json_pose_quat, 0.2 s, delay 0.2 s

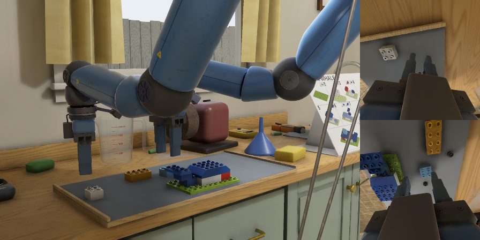R 548 37 87, -1 0 -100, 100 7 -1, 48. L 603 247 63, 0 0 -100, 94 -35 0, 21. Base. Camera -271 624 303, 79 -60 -14, -61 -79 -2
{"right": {"position": [0.548, 0.037, 0.087], "rotation": [0.003, -0.682, -0.731, 0.002], "gripper": 0.048}, "left": {"position": [0.603, 0.247, 0.063], "rotation": [0.001, -0.820, -0.572, 0.001], "gripper": 0.021}, "base": [0.000, 0.000, 0.000]}

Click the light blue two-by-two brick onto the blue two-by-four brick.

{"right": {"position": [0.564, 0.030, 0.057], "rotation": [0.002, -0.676, -0.737, 0.001]}, "left": {"position": [0.602, 0.247, 0.063]}}
